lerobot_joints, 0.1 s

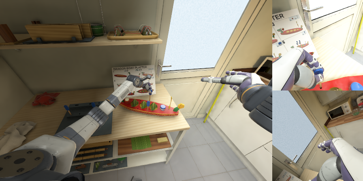R joints 90 48 -69 137 -149 91 -27, 539 -111 489, 71 62 -34, 67 -75 1, 96, tips 15 -12 123, 21 106 124, 4 106 125, -13 107 122, -28 104 102. L joints 50 22 -28 65 44 -57 34, 758 183 167, 12 -51 -85, -98 -18 -3, 0, tips 15 -37 124, 23 -52 126, 6 -53 125, -10 -43 56, -22 -42 51. Torso joints 808. Base. Head 24 38. Camera 129 35 673, 72 32 -62, 40 -91 0
{"right_j1.pos": 89.6, "right_j2.pos": 48.3, "right_j3.pos": -68.8, "right_j4.pos": 136.5, "right_j5.pos": -149.4, "right_j6.pos": 91.0, "right_j7.pos": -27.3, "right_grip.pos": 100, "right_thumb_x.pos": 14.9, "right_thumb_y.pos": -12.0, "right_thumb_z.pos": 123.1, "right_index_x.pos": 21.1, "right_index_y.pos": 105.6, "right_index_z.pos": 124.2, "right_middle_x.pos": 3.9, "right_middle_y.pos": 106.3, "right_middle_z.pos": 125.3, "right_ring_x.pos": -12.5, "right_ring_y.pos": 106.7, "right_ring_z.pos": 121.6, "right_little_x.pos": -28.1, "right_little_y.pos": 104.4, "right_little_z.pos": 102.2, "left_j1.pos": 49.5, "left_j2.pos": 21.9, "left_j3.pos": -27.9, "left_j4.pos": 65.5, "left_j5.pos": 44.5, "left_j6.pos": -57.2, "left_j7.pos": 33.8, "left_grip.pos": 0, "left_thumb_x.pos": 14.8, "left_thumb_y.pos": -37.3, "left_thumb_z.pos": 124.1, "left_index_x.pos": 23.4, "left_index_y.pos": -51.9, "left_index_z.pos": 125.6, "left_middle_x.pos": 6.0, "left_middle_y.pos": -52.8, "left_middle_z.pos": 125.2, "left_ring_x.pos": -10.0, "left_ring_y.pos": -43.2, "left_ring_z.pos": 55.8, "left_little_x.pos": -21.9, "left_little_y.pos": -41.9, "left_little_z.pos": 50.9, "t1.pos": 808.2, "forward.pos": 0.0, "left.pos": 0.0, "turn_left.pos": 0.0, "pan.pos": 23.9, "tilt.pos": 38.0}

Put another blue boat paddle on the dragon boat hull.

{"right_j1.pos": 89.6, "right_j2.pos": 48.3, "right_j3.pos": -68.8, "right_j4.pos": 136.5, "right_j5.pos": -149.4, "right_j6.pos": 91.1, "right_j7.pos": -27.3, "right_grip.pos": 100, "right_thumb_x.pos": 14.9, "right_thumb_y.pos": -12.0, "right_thumb_z.pos": 123.1, "right_index_x.pos": 21.1, "right_index_y.pos": 105.6, "right_index_z.pos": 124.3, "right_middle_x.pos": 3.9, "right_middle_y.pos": 106.3, "right_middle_z.pos": 125.3, "right_ring_x.pos": -12.6, "right_ring_y.pos": 106.7, "right_ring_z.pos": 121.6, "right_little_x.pos": -28.1, "right_little_y.pos": 104.3, "right_little_z.pos": 102.2, "left_j1.pos": 49.0, "left_j2.pos": 21.9, "left_j3.pos": -27.9, "left_j4.pos": 66.3, "left_j5.pos": 43.2, "left_j6.pos": -57.1, "left_j7.pos": 35.5, "left_grip.pos": 0, "left_thumb_x.pos": 16.8, "left_thumb_y.pos": -52.3, "left_thumb_z.pos": 118.8, "left_index_x.pos": 21.9, "left_index_y.pos": -43.9, "left_index_z.pos": 122.6, "left_middle_x.pos": 5.5, "left_middle_y.pos": -45.5, "left_middle_z.pos": 121.7, "left_ring_x.pos": -10.3, "left_ring_y.pos": -42.7, "left_ring_z.pos": 55.8, "left_little_x.pos": -21.3, "left_little_y.pos": -41.4, "left_little_z.pos": 51.3, "t1.pos": 808.2, "forward.pos": 0.1, "left.pos": 0.1, "turn_left.pos": 0.0, "pan.pos": 23.8, "tilt.pos": 38.0}
